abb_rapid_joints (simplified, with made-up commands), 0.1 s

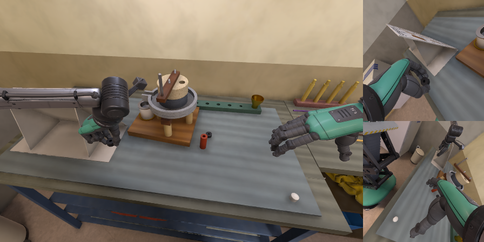R joints 75 80 -66 115 120 -75 -60, 383 -244 216, 0 0 -100, -1 100 0, 96, tips 15 -27 114, 21 120 115, 4 120 116, -13 121 113, -28 117 92. L joints 106 59 -109 126 64 -107 138, 411 273 160, 0 0 -100, -29 -96 0, 19, tips 15 -28 124, 24 -61 126, 6 -62 125, -10 -42 57, -22 -41 51. Torso joints 278. Base. Head 8 38. Camera 124 12 538, 72 11 -68, 14 -99 -1
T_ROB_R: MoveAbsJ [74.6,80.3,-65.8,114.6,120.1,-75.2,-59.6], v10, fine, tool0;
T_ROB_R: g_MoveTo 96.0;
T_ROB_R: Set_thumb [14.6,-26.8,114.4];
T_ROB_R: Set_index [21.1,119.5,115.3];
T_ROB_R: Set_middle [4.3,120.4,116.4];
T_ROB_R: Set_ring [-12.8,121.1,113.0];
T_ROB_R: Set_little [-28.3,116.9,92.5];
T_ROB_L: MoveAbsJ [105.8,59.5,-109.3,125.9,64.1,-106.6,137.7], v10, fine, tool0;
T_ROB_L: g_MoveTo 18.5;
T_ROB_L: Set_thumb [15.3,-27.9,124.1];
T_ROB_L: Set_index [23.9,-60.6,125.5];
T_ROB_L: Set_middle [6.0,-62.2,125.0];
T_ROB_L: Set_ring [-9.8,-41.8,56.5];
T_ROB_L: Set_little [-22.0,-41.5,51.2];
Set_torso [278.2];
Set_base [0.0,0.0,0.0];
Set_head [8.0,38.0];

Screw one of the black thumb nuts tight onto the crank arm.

T_ROB_R: MoveAbsJ [77.1,80.5,-68.6,114.6,120.5,-74.7,-59.9], v150, fine, tool0;
T_ROB_R: Set_thumb [14.6,-27.6,113.8];
T_ROB_R: Set_index [21.1,120.0,115.3];
T_ROB_R: Set_middle [4.3,120.8,116.1];
T_ROB_R: Set_ring [-12.9,121.3,112.9];
T_ROB_R: Set_little [-28.5,117.5,92.2];
T_ROB_L: MoveAbsJ [111.1,53.7,-108.0,119.9,70.0,-107.7,134.4], v300, fine, tool0;
T_ROB_L: g_MoveTo 4.0;
T_ROB_L: Set_thumb [16.4,-39.2,121.8];
T_ROB_L: Set_index [22.9,-55.3,124.0];
T_ROB_L: Set_middle [6.4,-55.9,122.3];
T_ROB_L: Set_ring [-9.8,-42.8,55.5];
T_ROB_L: Set_little [-21.7,-41.7,50.7];
Set_head [7.8,37.9];
